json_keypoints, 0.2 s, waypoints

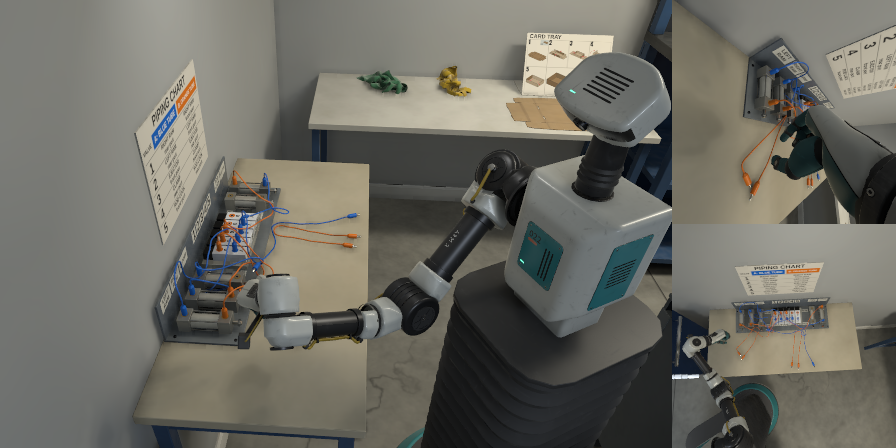R 522 -283 1001, -35 -21 -91, 51 -86 1, 14, tips 15 26 124, 15 67 125, 7 44 74, -10 40 66, -21 38 59. Base. Camera 716 482 1864, -34 -71 -61, -91 42 2
{"arm": {"points": [564.6, -256.9, 1110.8, 513.8, -268.1, 1001.4, 530.9, -297.1, 1001.6], "thumb": [15.0, 26.4, 124.4], "index": [15.5, 66.7, 125.0], "middle": [6.5, 43.6, 74.1], "ring": [-9.6, 39.8, 65.8], "little": [-21.2, 38.5, 59.5]}, "base": [0.0, 0.0, 0.000]}

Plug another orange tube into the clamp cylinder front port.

{"arm": {"points": [566.7, -243.0, 1052.6, 489.3, -261.2, 961.2, 503.7, -291.4, 961.1], "thumb": [15.1, 26.6, 124.4], "index": [15.4, 66.9, 124.9], "middle": [6.5, 43.5, 74.1], "ring": [-9.7, 40.1, 65.4], "little": [-20.7, 38.6, 58.9]}, "base": [0.0, -0.1, 0.000]}
